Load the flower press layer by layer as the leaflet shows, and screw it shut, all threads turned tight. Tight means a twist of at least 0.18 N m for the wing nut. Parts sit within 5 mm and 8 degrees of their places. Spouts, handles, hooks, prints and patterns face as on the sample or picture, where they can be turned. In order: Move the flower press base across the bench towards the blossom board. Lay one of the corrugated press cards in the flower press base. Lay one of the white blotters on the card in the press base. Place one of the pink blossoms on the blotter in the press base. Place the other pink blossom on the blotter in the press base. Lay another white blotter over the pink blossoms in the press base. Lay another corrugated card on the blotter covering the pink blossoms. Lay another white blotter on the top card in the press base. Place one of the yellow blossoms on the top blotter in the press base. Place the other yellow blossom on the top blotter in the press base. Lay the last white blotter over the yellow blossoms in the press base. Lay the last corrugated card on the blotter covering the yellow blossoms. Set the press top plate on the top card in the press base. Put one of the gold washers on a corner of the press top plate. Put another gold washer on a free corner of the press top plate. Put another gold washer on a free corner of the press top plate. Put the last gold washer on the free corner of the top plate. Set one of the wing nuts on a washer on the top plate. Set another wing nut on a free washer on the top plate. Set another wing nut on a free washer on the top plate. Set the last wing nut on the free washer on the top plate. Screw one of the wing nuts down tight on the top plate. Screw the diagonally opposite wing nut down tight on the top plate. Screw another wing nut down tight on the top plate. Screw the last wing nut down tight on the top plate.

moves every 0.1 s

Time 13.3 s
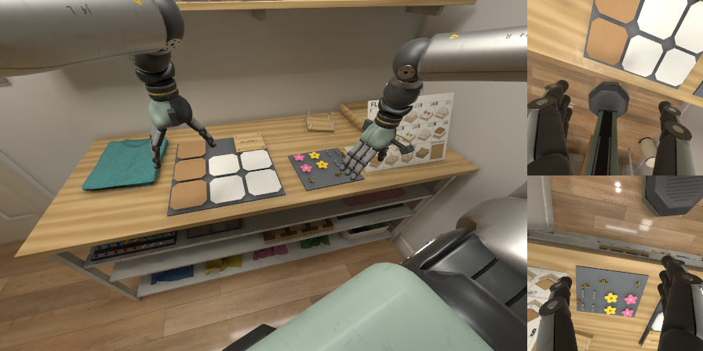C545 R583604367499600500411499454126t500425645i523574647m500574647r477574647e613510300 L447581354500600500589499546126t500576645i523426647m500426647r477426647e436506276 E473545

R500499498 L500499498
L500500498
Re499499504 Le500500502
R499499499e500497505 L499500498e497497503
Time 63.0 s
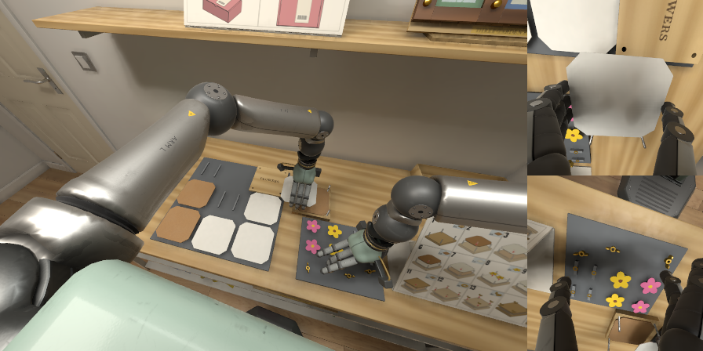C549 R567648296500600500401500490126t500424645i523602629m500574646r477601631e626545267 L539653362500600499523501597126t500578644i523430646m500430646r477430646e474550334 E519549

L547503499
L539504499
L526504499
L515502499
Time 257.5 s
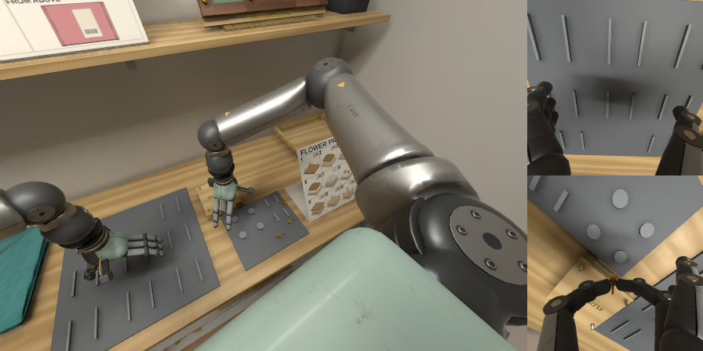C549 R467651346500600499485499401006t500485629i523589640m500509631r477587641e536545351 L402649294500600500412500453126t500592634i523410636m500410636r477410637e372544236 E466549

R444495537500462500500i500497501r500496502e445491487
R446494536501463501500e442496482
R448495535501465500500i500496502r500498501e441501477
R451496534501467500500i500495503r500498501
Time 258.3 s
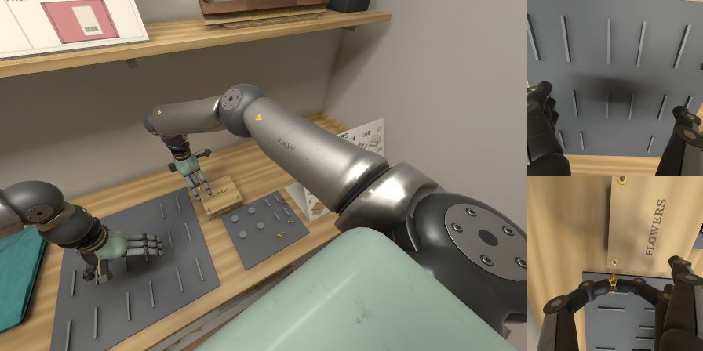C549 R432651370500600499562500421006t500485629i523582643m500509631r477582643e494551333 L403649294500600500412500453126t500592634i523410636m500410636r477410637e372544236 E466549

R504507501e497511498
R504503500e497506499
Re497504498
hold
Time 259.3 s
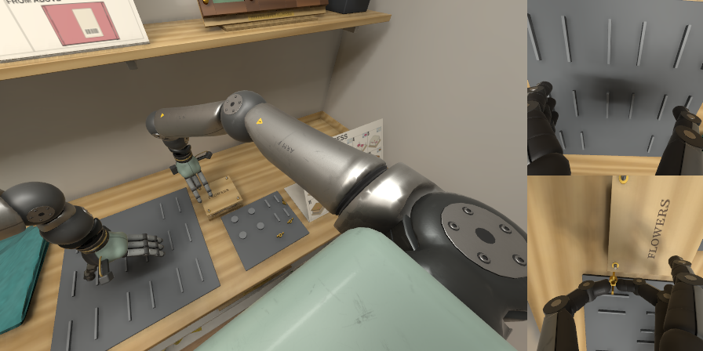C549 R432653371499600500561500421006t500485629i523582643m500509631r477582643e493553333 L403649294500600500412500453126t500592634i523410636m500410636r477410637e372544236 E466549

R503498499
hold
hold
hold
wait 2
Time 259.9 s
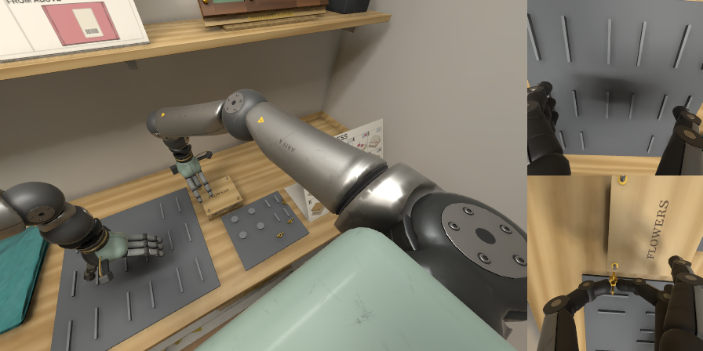C549 R432653371499600500561500421006t500485629i523582643m500509631r477582643e494553334 L403649294500600500412500453126t500592634i523410636m500410636r477410637e372544236 E466549

R502500499500499500500
R503503499
R504504499
R504504499501499500500
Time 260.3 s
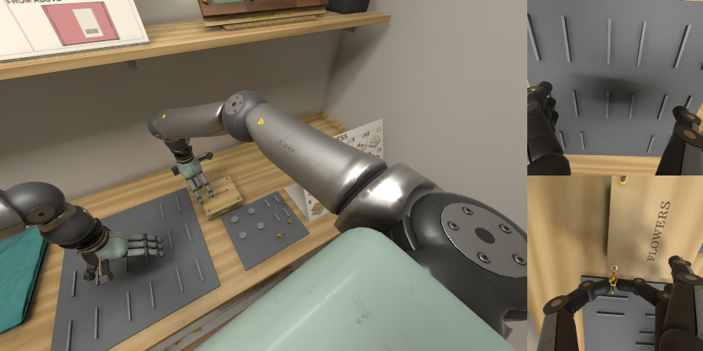C549 R433654371500600500562500422006t500485629i523582643m500509631r477582643e494554334 L403649294500600500412500453126t500592634i523410636m500410636r477410637e372544236 E466549

R504505499
R504505499
R503505499
R503504499501499500500
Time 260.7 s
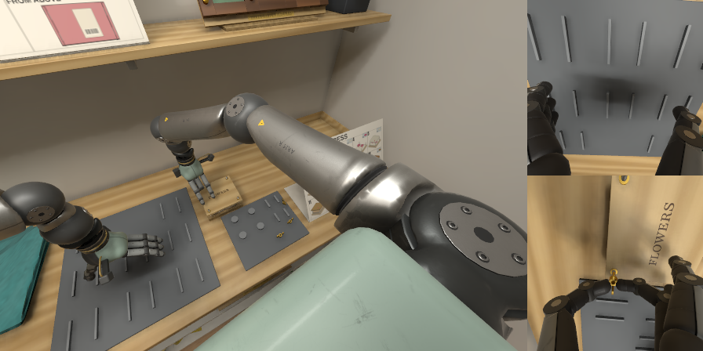C549 R434657371500600501563501422006t500485629i523582643m500509631r477582643e494555334 L403649294500600500412500453126t500592634i523410636m500410636r477410637e372544236 E466549

R503504499
R502504499
R502505499
R502504499
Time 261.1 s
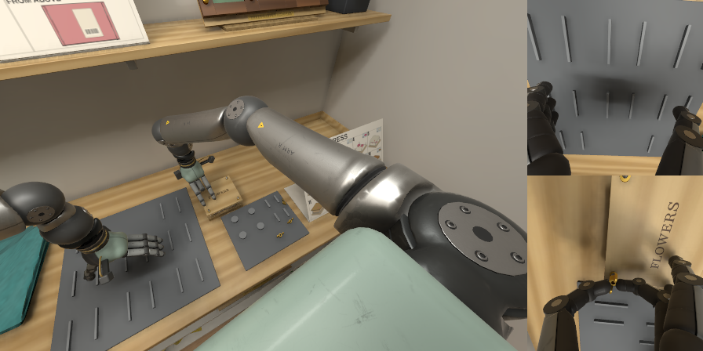C549 R434659371500600501563501423005t500485629i523582643m500508631r477582643e494556334 L403649294500600500412500453126t500592634i523410636m500410636r477410637e372544236 E466549

R502505499
R501505499
R502499499
hold
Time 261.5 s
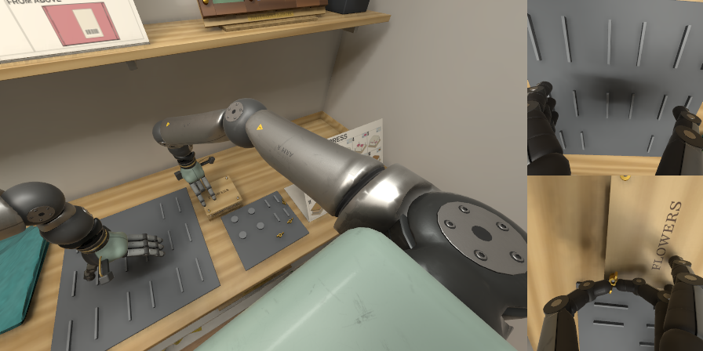C549 R434660371500600501564501423005t500485629i523582643m500508631r477582643e494557334 L402649294500600500412500453126t500592634i523410636m500410636r477410637e372544236 E466549

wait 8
Rt500502499m500497498
Rt500501500m500499500
Rt500499500m500501500
hold
Rt500498500m500502500
R501498499t500498500m500502500
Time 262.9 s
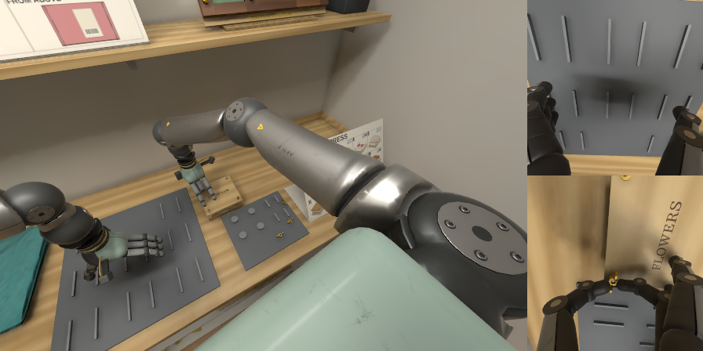C549 R434660371500600501563501423008t500484630i523582643m500510631r477582643e494557334 L403649294500600500412500453126t500592634i523410636m500410636r477410637e372544236 E466549

R502491499t500495500i500501499m500506500r500501499
R505483497t500492500i500511494m500510500r500511494
R518483490500501500500i500514492m500509500r500515490
R532488482500502500500t500497500i500513491r500513491
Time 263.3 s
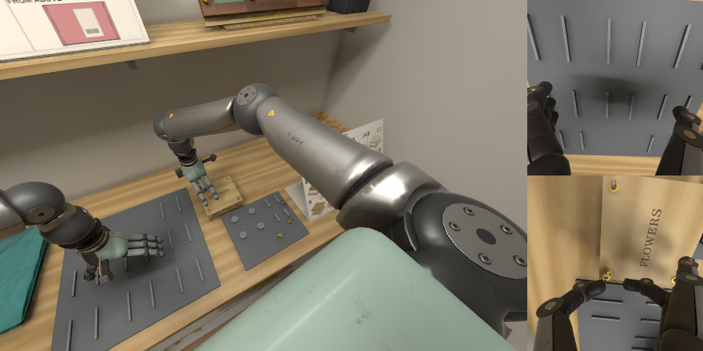C549 R439655368500600502563501422023t500478630i523594637m500519631r477593637e500552338 L403649294500600500412501453126t500592634i523410636m500410636r477410637e372544236 E466549

R543494477500503501500i500509492r500510492
R547500474499503501500i500508493
R548503473499503500500r500504496
R547503472499502500500i500507494r500503498
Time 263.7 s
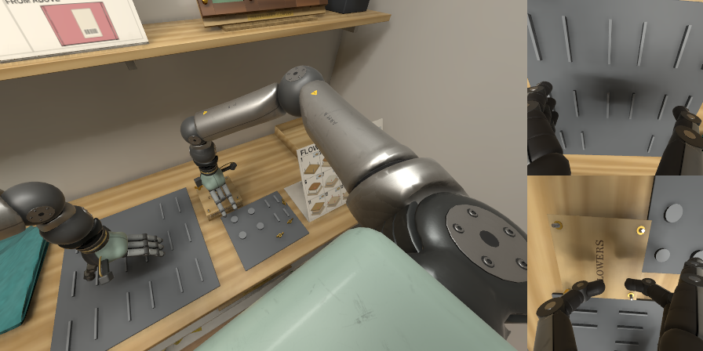C549 R456655358499600502559502419025t500477629i523599633m500520631r477601631e522548348 L402649294500600500412500453126t500592634i523410636m500410636r477410637e371544236 E466549

R547503472499502500500i500504496
R547504472499503500500i500503497e539500507
R547504472499503499500i500501499e537499505
R548503472499503499500t500500499e537500503
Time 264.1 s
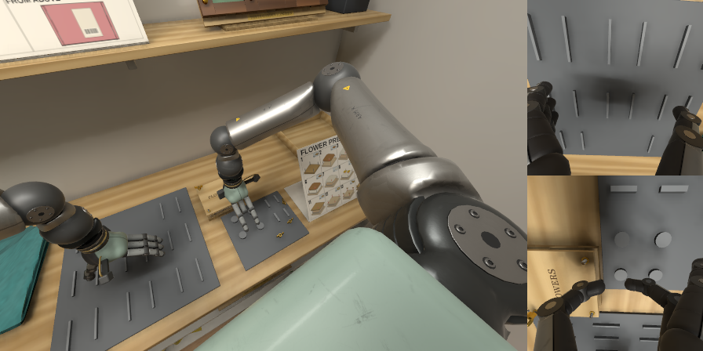C549 R479657345499600501555501417025t500477629i523603629m500520631r477603629e541547352 L402649294500600500412500453126t500592634i523410636m500410636r477410637e371544236 E466549

R547503473499503500500
R547504473499503500500
R547504473499503500500
R546504473499503500500
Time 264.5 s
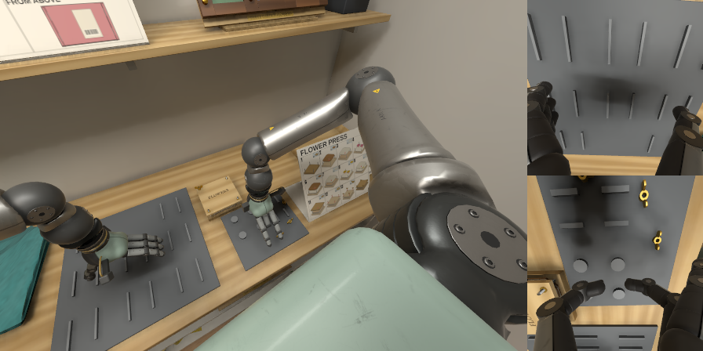C549 R499658333499600500551501414025t500478629i523603629m500520631r477603629e559549352 L402649294500600500412500453126t500592634i523410636m500410636r477410637e371544236 E466549

R544506474499503500500
R540508476
R530508481500502499500
R519506488e515511495
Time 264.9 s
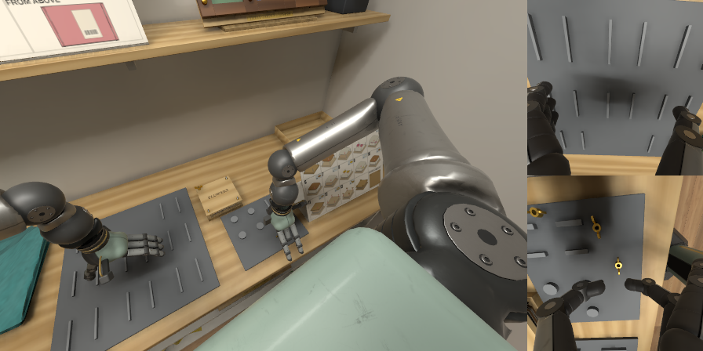C549 R514662325499600500548500412025t500478629i523603629m500520631r477603629e574553349 L402649294500600500412500453126t500592634i523410636m500410636r477410637e371544236 E466549

R509503494
hold
hold
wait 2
R499500499
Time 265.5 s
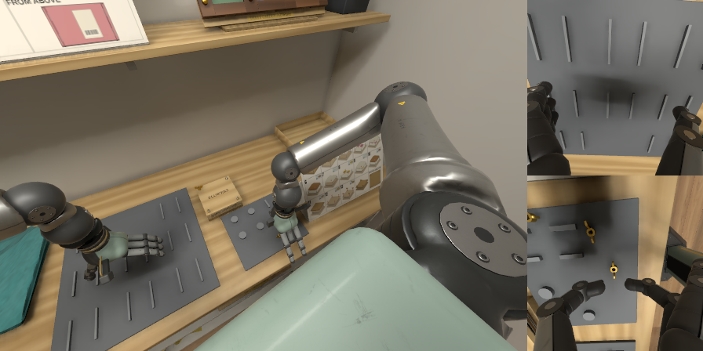C549 R516663324500600500548500412025t500478629i523603629m500520631r477603629e576555348 L402649294500600500412500453126t500592634i523410636m500410636r477410637e371544236 E466549

hold
R499499499
hold
hold
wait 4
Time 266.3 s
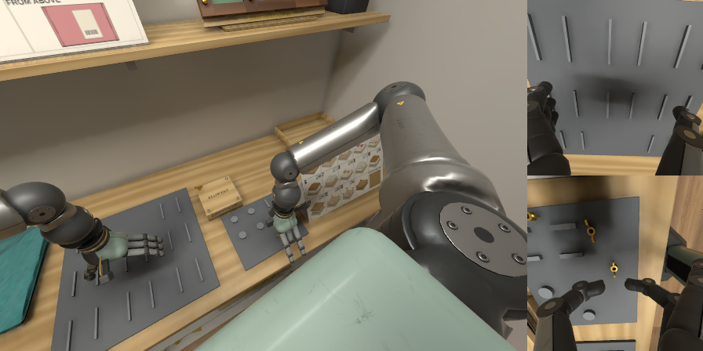C549 R516663324500600500548500412025t500478629i523603629m500520631r477603629e576555348 L402649294500600500412500453126t500592634i523410636m500410636r477410637e371544236 E466549

R501506500
R502513500
R502516499500500501500
R501515498
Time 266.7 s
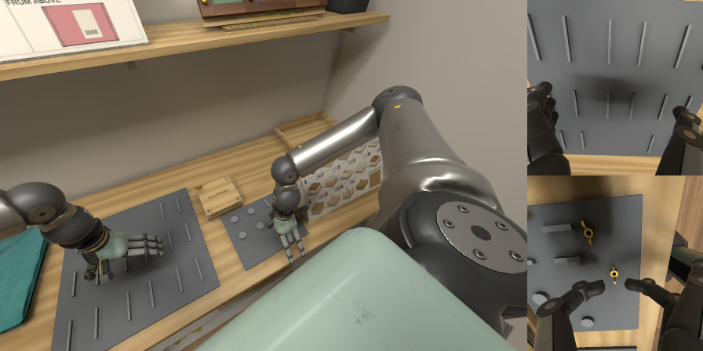C549 R516667324500600500548500412025t500478629i523603629m500520631r477603629e576558348 L402649294500600500412500453126t500592634i523410636m500410636r477410637e371544236 E466549

R500513499500500500500
R500511499
R500506499
hold
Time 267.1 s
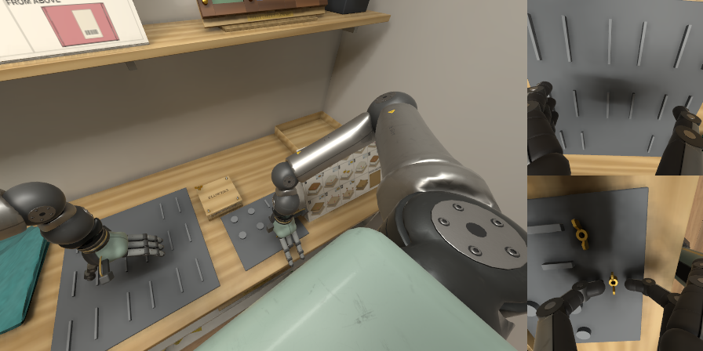C549 R516672324500600499548500412025t500478629i523603629m500520631r477603629e575561348 L402649294500600500412500453126t500592634i523410636m500410636r477410637e371544236 E466549

hold
Rt500502500m500498499
Rt500505500m500494499
Rm500495500
Rt500504500m500495500
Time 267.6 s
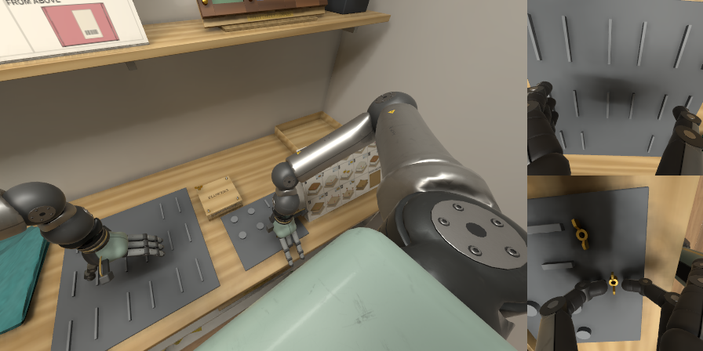C549 R516672324499600499548500412017t500481629i523603629m500516630r477603629e575561348 L402649294500600500412500453126t500592634i523410636m500410636r477410637e371544236 E466549

Rt500503500m500495500
Rt500503500m500495500
Rt500503500m500495500
Rt500504500m500495500
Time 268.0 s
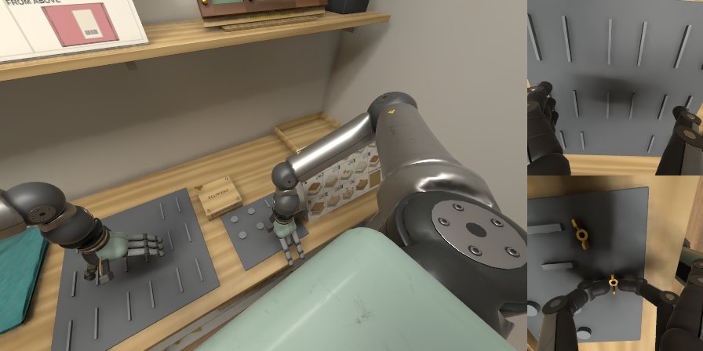C549 R516672324499600499548500412008t500484629i523603629m500510631r477603629e575561348 L402649294500600500412500453126t500592634i523410636m500410636r477410637e371544236 E466549

Rt500504500m500495500
Rt500499500m500499500
Rt500501498i500498501m500496497r500498501
Rt500503497i500494505m500495496r500495504
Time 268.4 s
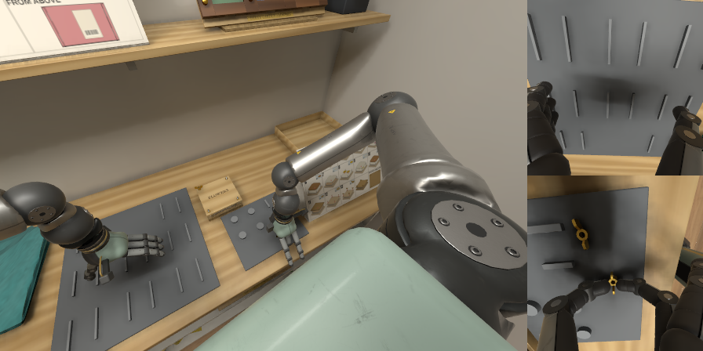C549 R516672324499600499548500412006t500485629i523601630m500509631r477601630e575561348 L402649294500600500412500453126t500592634i523410636m500410636r477410637e371544236 E466549

R500498499t500503498i500494505r500494505
R500491499t500504498i500494505m500495497r500494505
R500482499i500494505r500494505
R501474499i500493505r500493505
